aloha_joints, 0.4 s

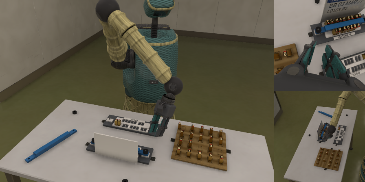R joints 141 8 39 108 113 60 121, 718 -39 979, 28 -31 -91, -76 -65 0, 31. Torso joints 543. Base. Camera 1622 -179 1703, -87 4 -49, 3 100 2
[2.462, 0.141, 0.678, 1.892, 1.978, 1.044, 2.117, 0.28, 0.543, 0.000, 0.000, 0.000]

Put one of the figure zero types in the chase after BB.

[2.357, -0.040, 0.651, 1.560, 2.304, 1.285, 2.490, 0.30, 0.543, 0.000, 0.000, 0.000]
